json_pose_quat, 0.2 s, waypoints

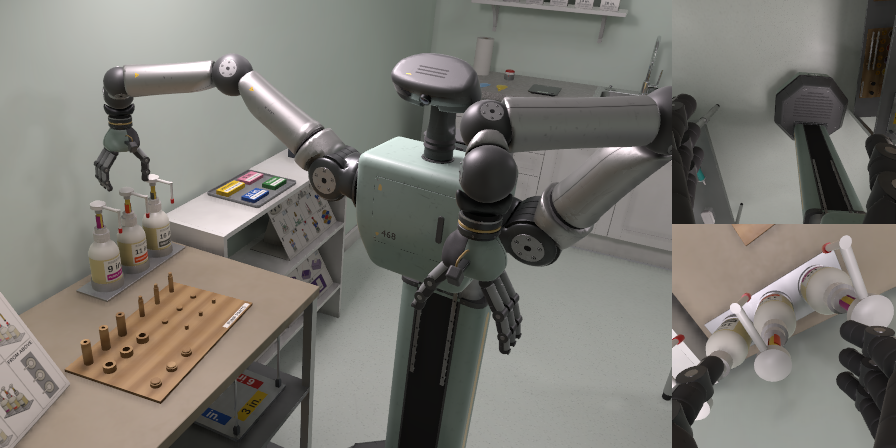R 220 -830 301, 4 -1 -100, 97 -25 4, 92, tips 0 -58 146, 23 51 147, 0 51 147, -23 51 147. L 425 233 420, 0 0 -100, 0 -100 0, 126, tips 0 76 145, 23 -74 147, 0 -74 147, -23 -74 147. Base. Camera 1174 481 940, -75 -49 -44, -56 82 5
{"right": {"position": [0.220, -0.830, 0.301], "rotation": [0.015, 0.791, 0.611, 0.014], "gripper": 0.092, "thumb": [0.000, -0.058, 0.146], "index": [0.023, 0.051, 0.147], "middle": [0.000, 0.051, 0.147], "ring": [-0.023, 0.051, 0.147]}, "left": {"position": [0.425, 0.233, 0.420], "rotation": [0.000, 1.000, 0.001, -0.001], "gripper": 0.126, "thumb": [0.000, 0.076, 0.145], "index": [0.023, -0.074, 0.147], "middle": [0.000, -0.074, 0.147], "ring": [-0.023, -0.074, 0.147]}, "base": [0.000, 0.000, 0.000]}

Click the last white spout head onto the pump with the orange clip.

{"right": {"position": [0.205, -0.852, 0.297], "rotation": [0.016, 0.790, 0.613, 0.011], "gripper": 0.074, "thumb": [0.000, -0.050, 0.145], "index": [0.023, 0.040, 0.147], "middle": [0.000, 0.040, 0.147], "ring": [-0.023, 0.040, 0.147]}}
